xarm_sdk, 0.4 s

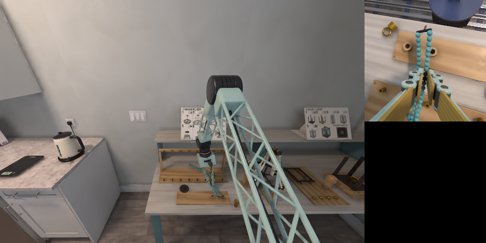R 734 -20 73, -23 -20 -95, -11 98 -18, 10. Base. Camera 72 209 907, 91 -1 -42, -1 -100 0
arm.set_servo_cartesian([734.2, -20.0, 73.5, -169.4, -14.2, -176.3])
arm.set_gripper_position(47)
base.move(0.0, 0.0, 0.0)

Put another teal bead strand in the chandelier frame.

arm.set_servo_cartesian([710.5, -19.8, 106.5, -169.4, -14.2, -176.3])
arm.set_gripper_position(0)
base.move(-0.1, 0.2, 0.0)
